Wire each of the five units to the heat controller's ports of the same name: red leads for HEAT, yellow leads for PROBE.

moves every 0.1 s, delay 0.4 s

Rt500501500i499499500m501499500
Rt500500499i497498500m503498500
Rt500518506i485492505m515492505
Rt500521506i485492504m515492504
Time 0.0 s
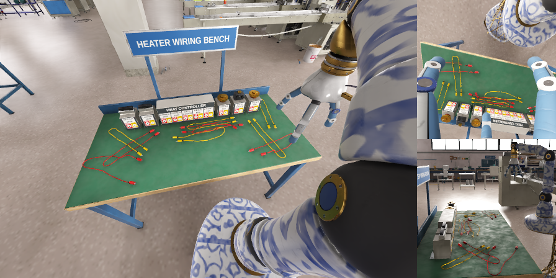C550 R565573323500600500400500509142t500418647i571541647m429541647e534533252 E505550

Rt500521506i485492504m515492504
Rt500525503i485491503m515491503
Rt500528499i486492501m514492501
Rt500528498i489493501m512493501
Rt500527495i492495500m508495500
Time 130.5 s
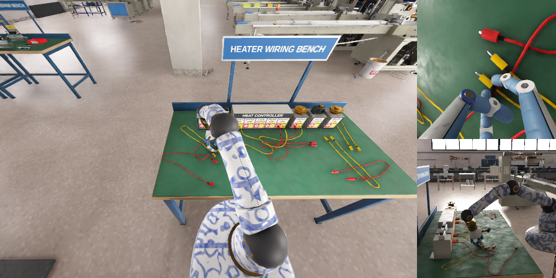C548 R512676379532588465442547566028t500529602i516508646m484509646e511584331 E500549

hold
Ri503504500m500504500
Ri504506501m500505501
Ri493499500m508500500
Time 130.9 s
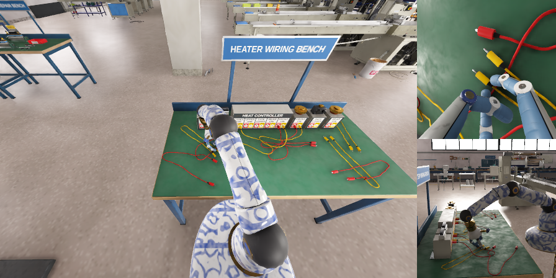C548 R511677380532588465442547566026t500529602i515507646m484508647e511586332 E500549

Ri487495493m514495493
Rm513495493
Ri491497494
Ri494499497m507498496
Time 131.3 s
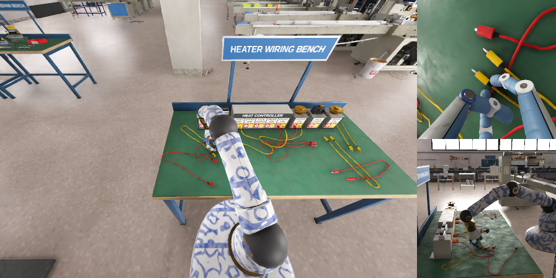C548 R511677380532588465442547566026t500529602i516507645m484507645e511586331 E500549

Ri494501498m508499496
Rt500499498m509498495
Ri494500498
Rt500499498m510497495
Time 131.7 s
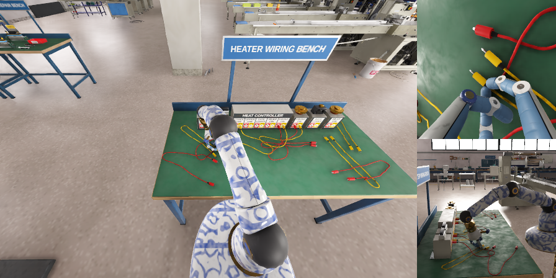C548 R511678380531588465442547566015t500529602i509503642m492503642e511586331 E500549

hold
hold
hold
hold
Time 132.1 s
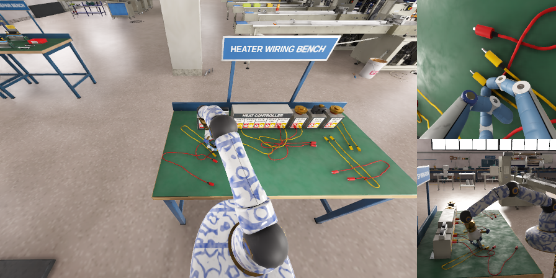C548 R511678380531588465442547566014t500528600i509504643m493503641e511586331 E500549

R500493500
R500486500500499500500
R498479501500492500500
R496475503500482500500
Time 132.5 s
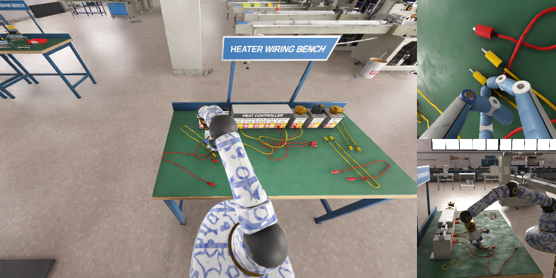C548 R511678380531588465442547566014t500528600i510503643m494502641e511586331 E500549

R493476507499471500500
R490481510499463499500
R487487513499458499500
R487491513500456499500
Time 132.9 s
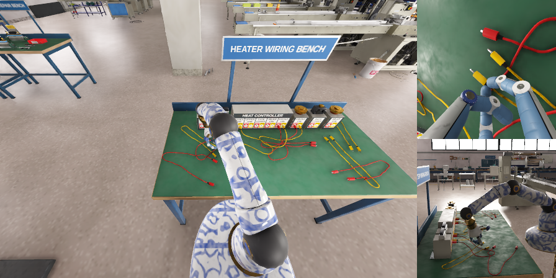C548 R510670380535588469434547559013t500528600i510504643m494502641e510581329 E500549

R488495513500456499500
R489498513500456499500
R489499513500456499500
R490500513500456499500
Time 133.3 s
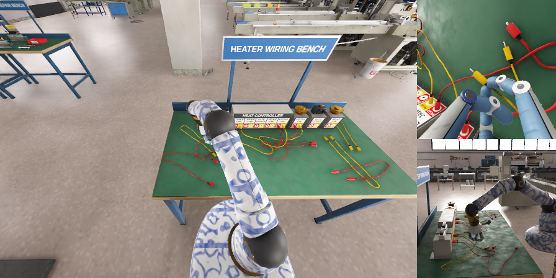C548 R506664386547588493413548513014t500528600i510504643m494502641e506574323 E500549

R491501513500456500500
R491502514500456500500
R492503515500456500500
R493505517500457500500
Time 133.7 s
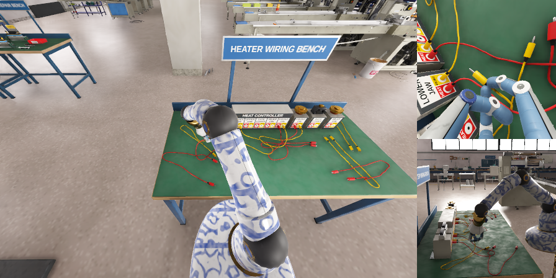C548 R501663392543587523423549459013t500528600i510504643m494502641e507566317 E500549

R495506518500461500500
R496508518500466500500
R497509518500473500500
R500510518500480501500
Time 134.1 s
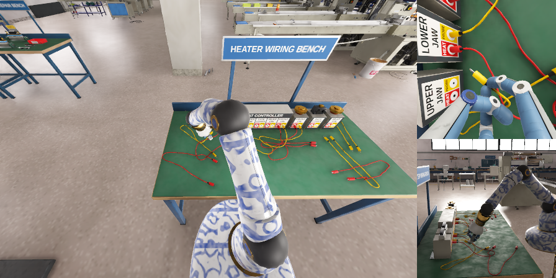C548 R497665399521587544463549421014t500528600i510504643m494502641e514560315 E500549

R501509515500489501500
R501507511
R500504506
hold
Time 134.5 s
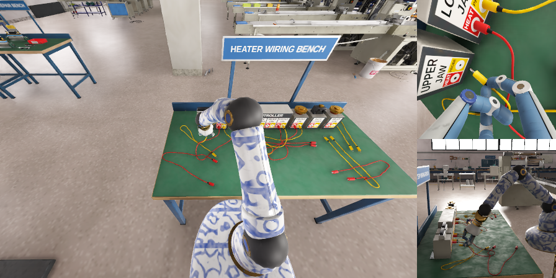C548 R495668407502587550497550413014t500528600i510504643m494502641e523563320 E500549

hold
hold
hold
R499499501
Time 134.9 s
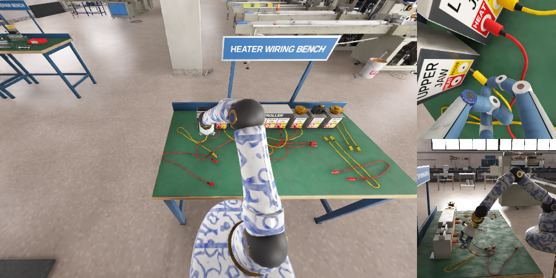C548 R495670410500587550500550413013t500528600i510504643m494502641e525565322 E500549

R498498503499499500500
R497497505497497500500
R498497506496496500500
R498498506496497500500
R498499506498498500500
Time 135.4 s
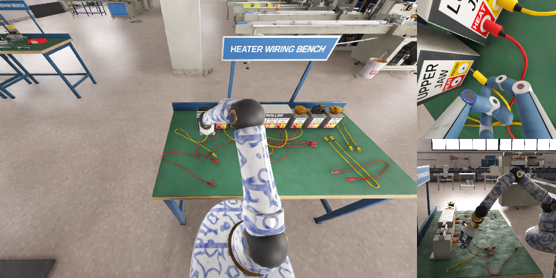C548 R495670410500587550500550413014t500528600i510504643m494502641e525565323 E500549

R499500505
R500499504
R500499503
R500500503
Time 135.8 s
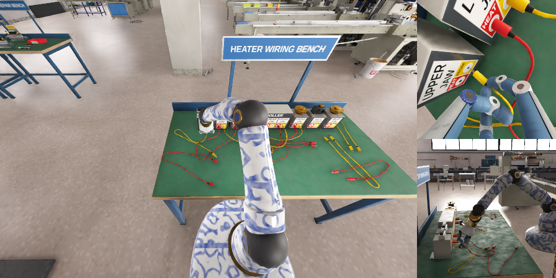C548 R494669413498589545504545411013t500528600i510504643m494502641e529569325 E500549

R500500502
hold
Rt500500501
hold
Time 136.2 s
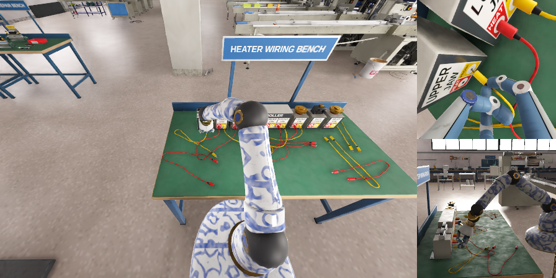C548 R494669414498589545504545411014t500528600i510504643m494503641e529569326 E500549

Rt500500502
R501500504500501500500
R501499506500502500500t500500499
R500498508500503500500t500500497
R500497509500503500500
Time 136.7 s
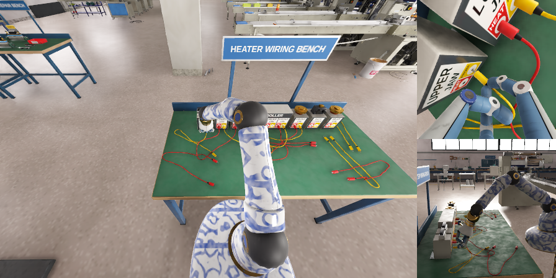C548 R493669414498589545504545411014t500528601i510505644m494503641e529569326 E500549

R500497511
R501497512
R501497511501501500500
R501498510t500500502
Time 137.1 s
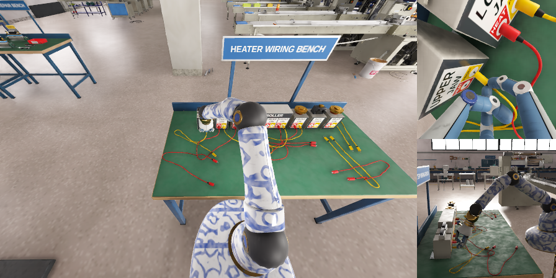C548 R494668416499589545501545411015t500528599i510506644m494505642e529571327 E500549

R501498509i493492496
R501498509t500500503i493490495m508490494
Rm508488493
Rt500500498i493490495m509490493
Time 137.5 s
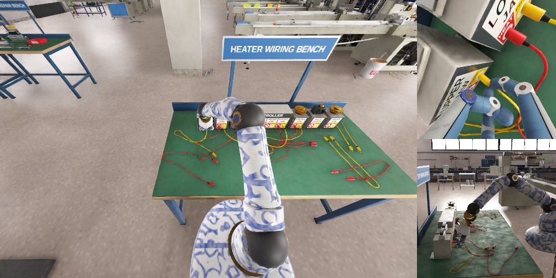C548 R494667419500590545500545410020t500528599i510511645m494509643e529573329 E500549

hold
hold
R501501502
R502503499
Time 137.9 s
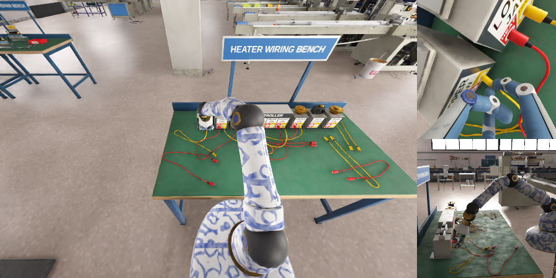C548 R494667420500590544500544410023t500528601i510514645m493511644e529574329 E500549

R501504495
R501504494
R501504493t500500502
R501503494t500500503i493498497m509498495
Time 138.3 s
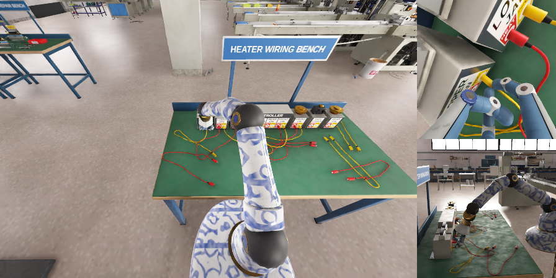C548 R494667419500589545500545411020t500528599i510511645m492508643e529573328 E500549

R501502496i494502498m508500496
Rt500500499i495504499
Rt500500497
hold
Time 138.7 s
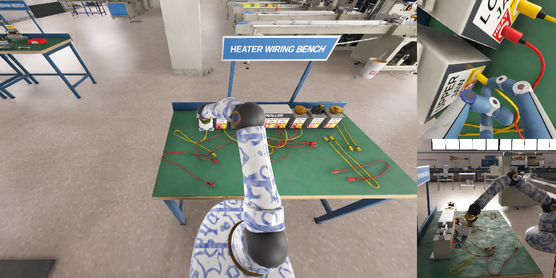C548 R494669416500589545500545411013t500528600i509503643m493502641e528571327 E500549

R500500498t500500499i506503499m492505502
Rm494503499
Rt500500501i506503499
R500500500t500500502i507504502m491505503
Rt500500502i503503503m496504504
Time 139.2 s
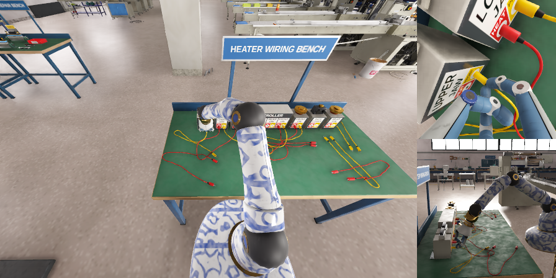C548 R494669416500589546500546411014t500528598i509504642m493503641e528571327 E500549

Rt500500502i499501502m499502503
Ri497500502m501500502
Rt500500498i498500502m501500502
Ri500500502
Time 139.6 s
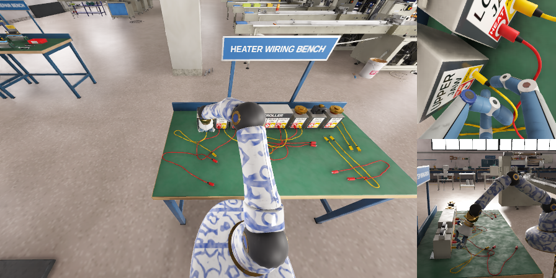C548 R494669416500589545500545411027t500528600i517508643m484508643e528571327 E500549

hold
Ri500500501
hold
Rt500500501
R500499499
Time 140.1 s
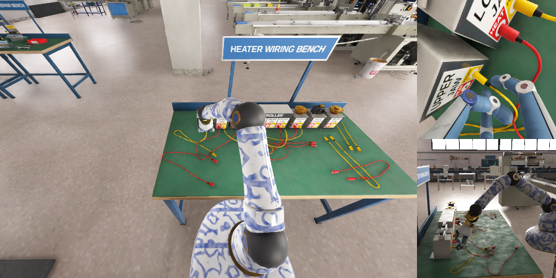C548 R494669416500589545500545411026t500528599i515509646m485509646e528571327 E500549

R500496497t500500502
R500493494t500500502
R500487489t500500503
R500483484
R500482482t500500501
R500486484
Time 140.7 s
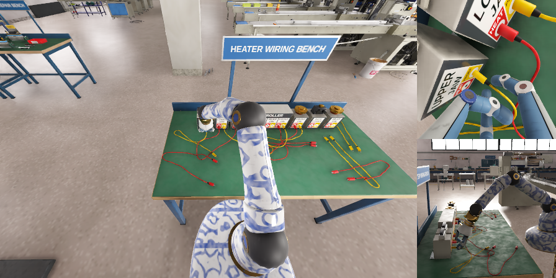C548 R494667415500589545500545411026t500528601i515509647m485509646e528569326 E500549

R500492488
R501497491
hold
R500499498
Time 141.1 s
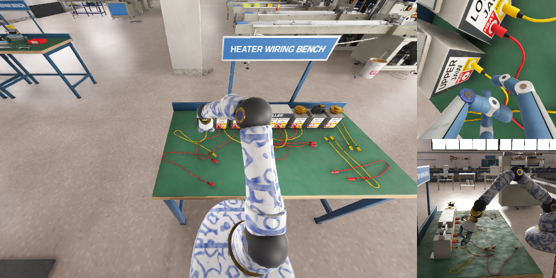C548 R494661408500589546500546411026t500528603i515509647m485509646e529562320 E500549

hold
hold
B500499500
B500492500
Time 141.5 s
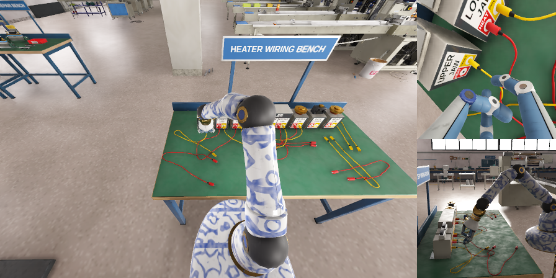C548 R494660406500589545500545411026t500528602i515509647m485509646e529560318 E500549

B499479501
R502500500 B499465501
B499457502
B499456502
B499462501
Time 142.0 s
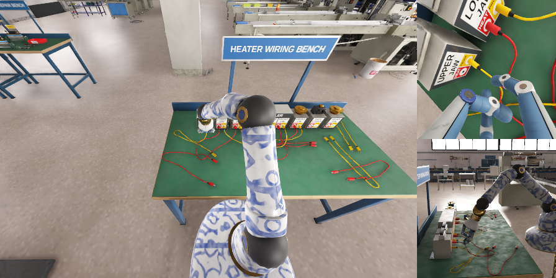C548 R494660405500589545500545411026t500528603i515509647m485509646e531560318 E500549

B499474500
hold
hold
hold
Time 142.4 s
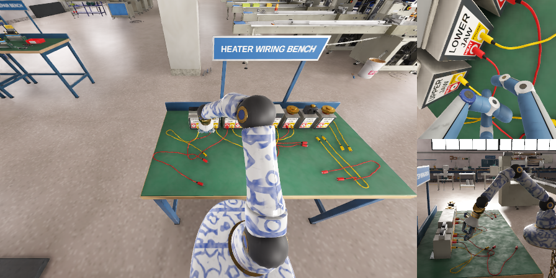C548 R494660406500589545500545411026t500528602i515509647m485509646e530560318 E500549

hold
hold
hold
hold
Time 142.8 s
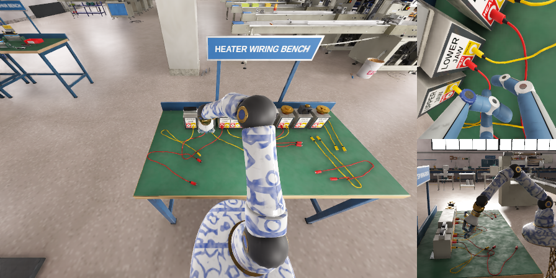C548 R494660406500589545500545411026t500528603i515509647m485509646e529560318 E500549

hold
R497500494
R493500488500501500500
R489499482500509500500
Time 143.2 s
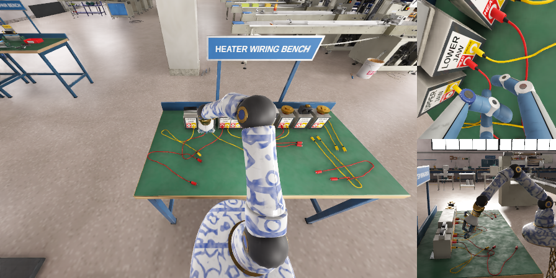C548 R494660406500589545500545411026t500528602i515509647m485509646e529560318 E500549

R486499479501519500500
R485499479501530500500
R486499480501539500500
R487500482501543500500
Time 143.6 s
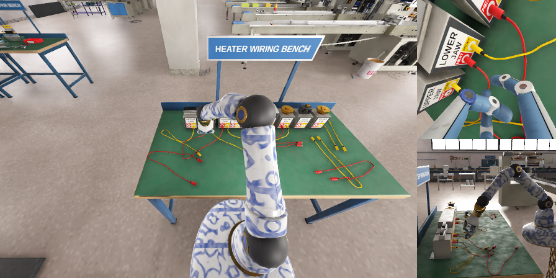C548 R492660402501589545498545411026t500528602i515509647m485509646e526558316 E500549

R487500484501545499500
R488500485500545499500
R489501486500545499500
R490501487501545500500
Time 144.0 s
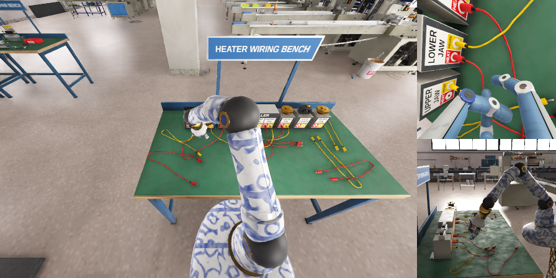C548 R487660394520589541459546421026t500528603i515509647m485509646e511559313 E500549

R490501487501545500500
R491501487500545500500
R491502487500544500500
R491503486500544499500
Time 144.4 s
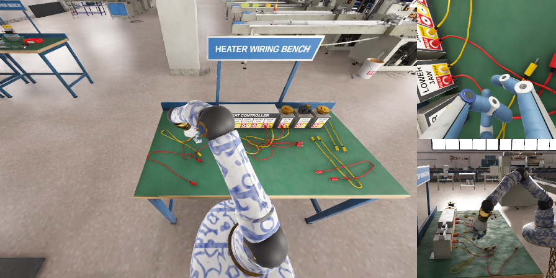C548 R483661387541589520420546461026t500528602i515509647m485509646e500570317 E500549

R491504485500543499500
R491506486500539500500
R492508488500535500500
R496511496500528500500
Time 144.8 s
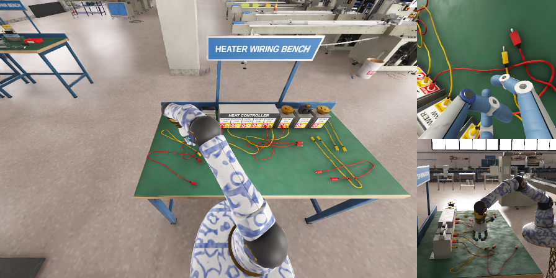C548 R479661381545589492413546517026t500528603i515509647m485509646e495584323 E500549

R500513504500520500500
R503512508500511500500
R504509507
R503505504
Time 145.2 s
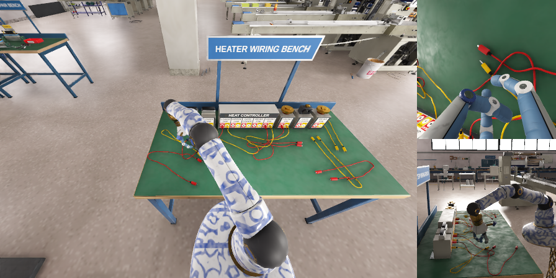C548 R475664375535588469435547560026t500528602i515509647m485509646e495593327 E500549

hold
hold
hold
Ri502501500m498501500
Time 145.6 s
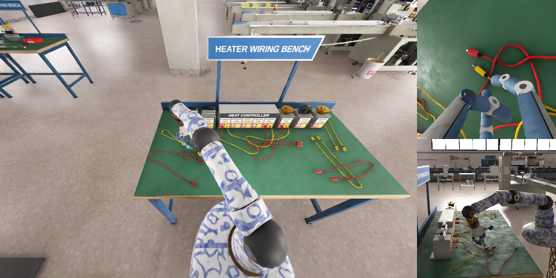C548 R476668377530588464444547568026t500528603i515509647m485509646e496600330 E500549

hold
hold
hold
hold
hold
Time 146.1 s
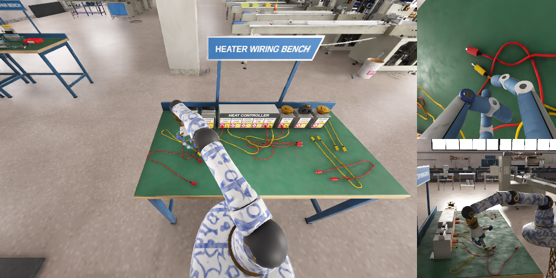C548 R476668378530588464444547568027t500528603i516509647m484509646e496600330 E500549

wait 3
R503501498
R507503495
R512506490500499501500
R516509487
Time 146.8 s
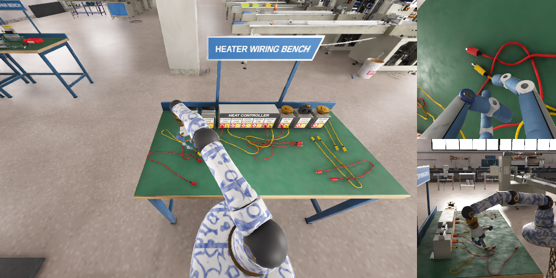C548 R476668378530588464444547568028t500528603i517510647m483510646e496600330 E500549

R516512486500499500500
R513514489500499500500
R507513494
R502509499
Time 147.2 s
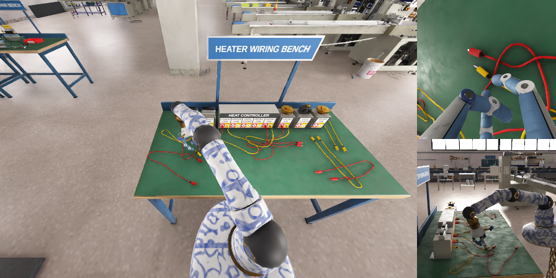C548 R479670375530588464443547567028t500528602i517510647m483510646e499591328 E500549

R498505502
R496501503
R495501505i500503501m501501501
R494501506i500504501m501502502
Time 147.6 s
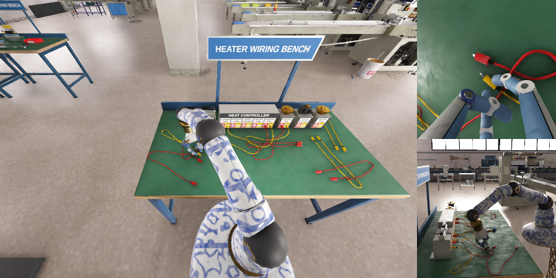C548 R484676371531588465442547567028t500528603i517510647m483510646e500588328 E500549

R495500506i500506501m500503502
R496501504i501507502m499505502
R498503502i502507502m498506502
R499505501i503507503m497507502
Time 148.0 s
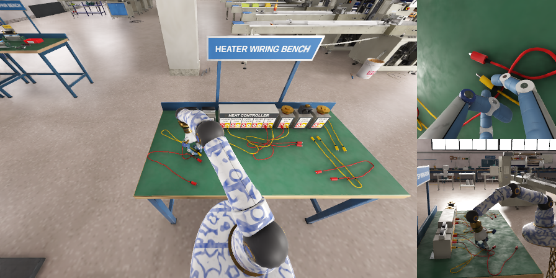C548 R482676373531588464442547567027t500528602i516508646m484508646e499591329 E500549

Ri505507503m496509501
Ri507508503m495511501
hold
hold
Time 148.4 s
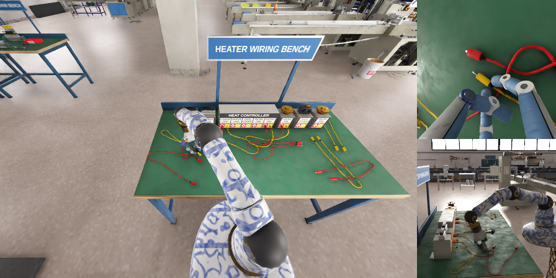C548 R481676374531588465442547567026t500528603i515509646m485508647e498593329 E500549

hold
Ri494497501m506496501
Ri488493494m510494497
hold
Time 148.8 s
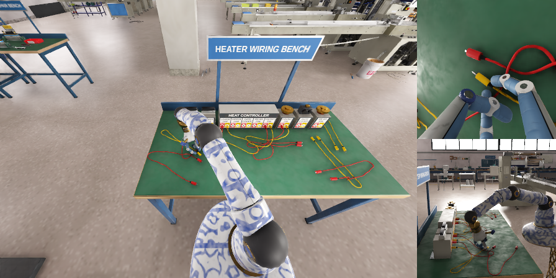C548 R481677374530588465442547567027t500528602i515509646m484510645e498593329 E500549

Ri494497496m504498498
Ri494498497m504498498
Rm505498498
Rt500500498i493498497m506497498
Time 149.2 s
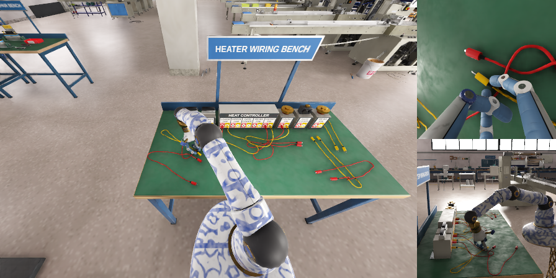C548 R481677374530588465442547567017t500528602i509504644m490505644e498594329 E500549

Rt500499497m507497498
Ri493498496
Ri492498496
hold
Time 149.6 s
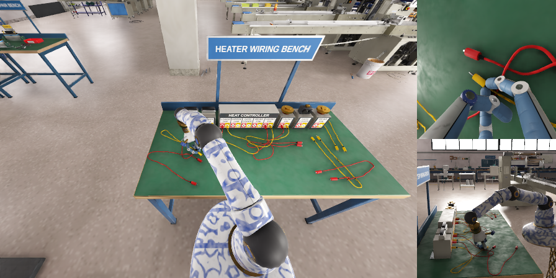C548 R481678374530588464442547567015t500528603i508502643m490503644e498594329 E500549

hold
R500493500
R501485500500498500500
R508476502500494500500
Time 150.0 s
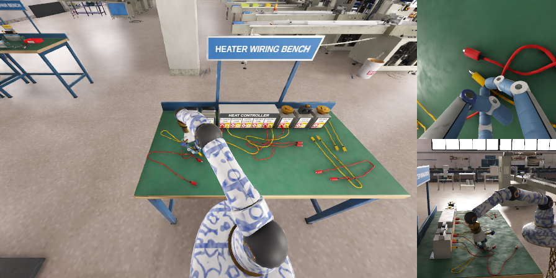C548 R481678374530588464442547567014t500527600i508501643m490502644e498594329 E500549

R516471505499487500500
R528474509499478500500
R537481512499469499500
R541488513499464499500
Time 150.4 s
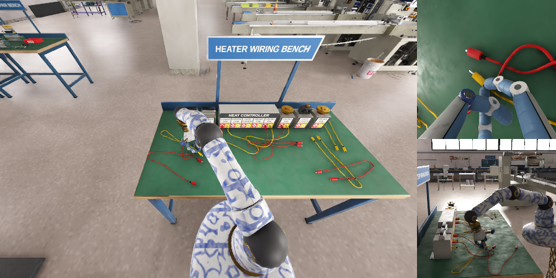C548 R481674374531588465441547566013t500527600i507501642m490502645e499590328 E500549

R541492513499461499500
R539495512500459499500
R538497511500458499500
R537499510500458499500
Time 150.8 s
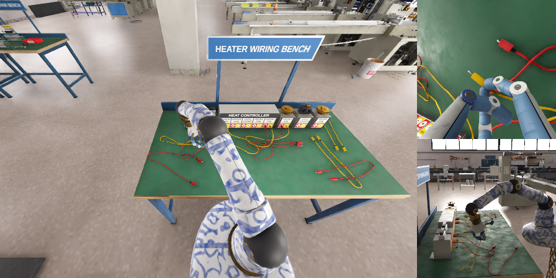C548 R494664378541588478422547541013t500527600i506500642m490502645e504578325 E500549

R536500510500458499500
R536500510500459499500
R536500511500459499500
R537500512500459500500
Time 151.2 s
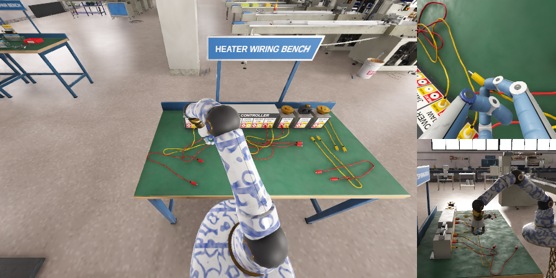C548 R510663384548588504413548491013t500527600i506500642m490502645e512564318 E500549

R538501512500459500500
R540502514500460500500
R540504517500461500500
R539506519500466500500
